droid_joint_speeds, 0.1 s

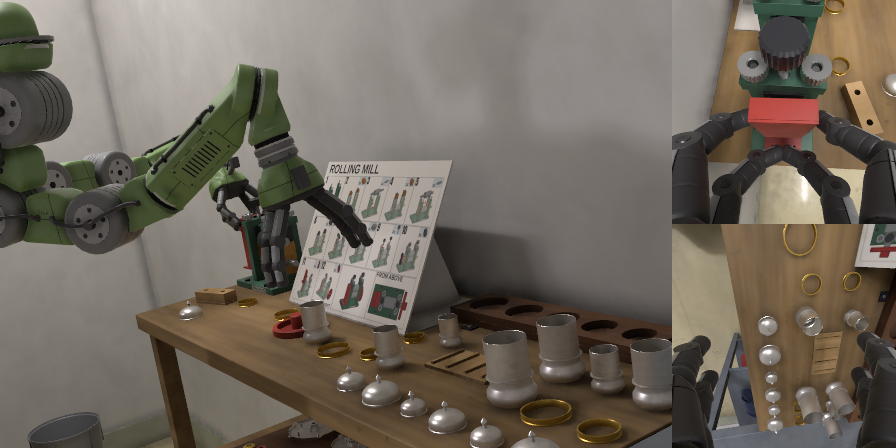R joints 45 -24 91 58 120 148 74, 380 -499 184, 14 -15 -98, 99 1 14, 126, tips 18 -74 147, 18 74 147, -18 74 147, -18 -74 147. L joints 22 30 46 26 95 -144 47, 609 254 140, 2 -61 -79, -100 -3 -1, 51, tips 19 32 146, 18 -34 146, -18 -6 145, -18 3 146. Torso joints 704. Base. Camera -187 -1583 430, 48 86 -16, 85 -50 -17

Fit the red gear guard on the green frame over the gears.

[0.00, 0.01, 0.00, 0.00, 0.00, 0.00, 0.00, 0.00, 0.000, 0.000, 0.000, 0.000, 0.000, 0.000, 0.000, 0.000, 0.000, 0.000, 0.000, 0.000, -0.08, 0.04, -0.02, 0.00, -0.08, -0.03, 0.00, 0.71, 0.000, 0.000, 0.000, 0.000, 0.000, 0.000, 0.000, 0.000, 0.000, 0.000, 0.000, 0.000, 0.000, 0.000, 0.000, 0.00]
